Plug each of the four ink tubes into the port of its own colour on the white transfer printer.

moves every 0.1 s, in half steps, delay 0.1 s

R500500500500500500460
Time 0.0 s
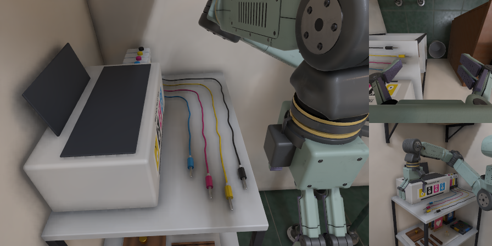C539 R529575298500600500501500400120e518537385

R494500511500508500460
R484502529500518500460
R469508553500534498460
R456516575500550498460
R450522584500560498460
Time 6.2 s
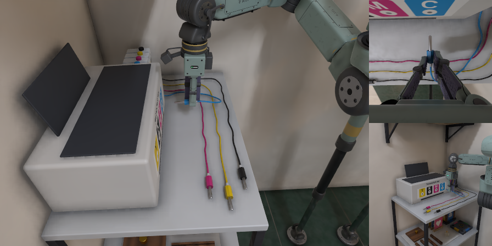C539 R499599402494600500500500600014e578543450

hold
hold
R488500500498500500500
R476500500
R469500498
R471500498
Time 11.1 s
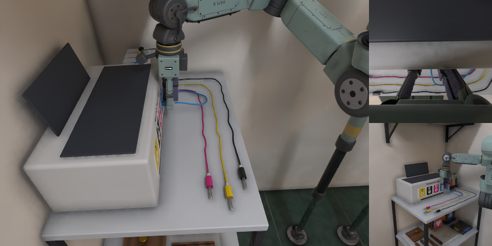C539 R483598401493600500500500600032e565543446

R541470433500448498500e486520502
R539480420500436498500
R534490418500436498500
R534496414500434500500
R532502414500436500500
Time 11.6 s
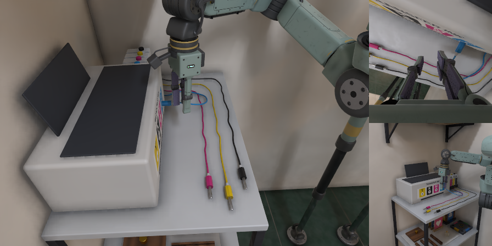C539 R494591381494600497452500588032e560547445

R530506415500436498500e460496478
R526510417500436498500
R527514419500436500500
R527518419498434500500
R525524422498434498500
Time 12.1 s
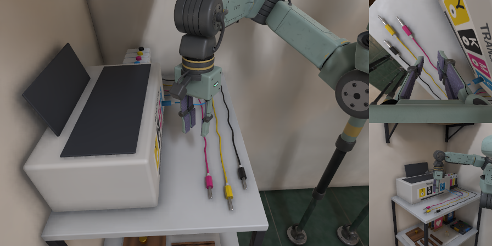C539 R501593361497600495414500551032e550547440

R522530426500438498500
R516534443500452500500
R512534460498464500500
R507528481498482500500
R503522490
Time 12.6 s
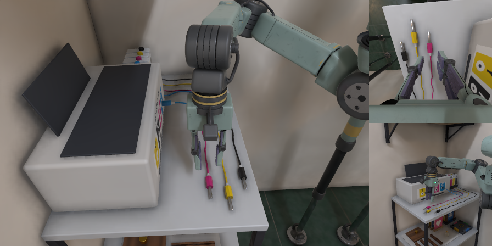C539 R506602343500600494400500501032e536554431

R499512496
R500504500
hold
hold
hold
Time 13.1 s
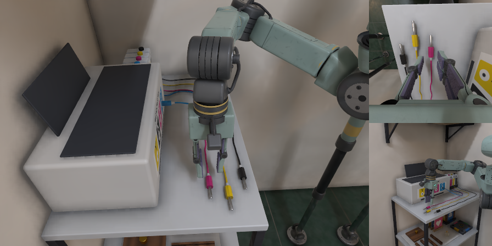C539 R506604343500600493400500500032e536555431

R498516500502498500500
R498532498502496500492
R498538498
R498532500
R500522502
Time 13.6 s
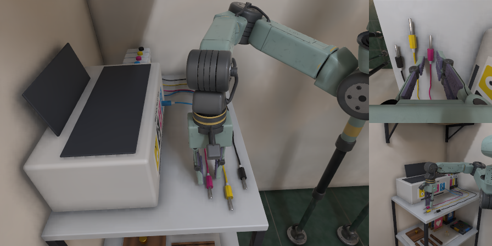C539 R506611342500600494400500498024e535558431

R500512500
R500504500
hold
R500500500500500500476
hold
hold
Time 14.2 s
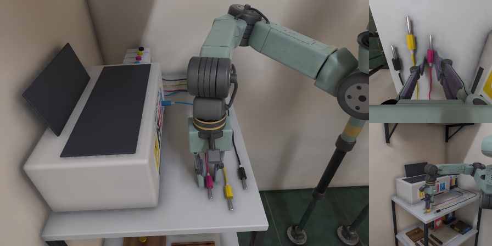C539 R506613343500600494400500498022e535559431

hold
hold
hold
hold
hold
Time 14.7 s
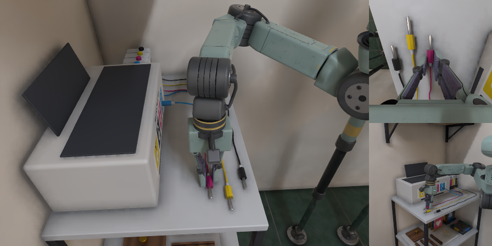C539 R506613342501600494400500498014e535559431

hold
hold
R499482506500506500500
R500466514500514500500
R500458528500534500500
R498460541500552500500
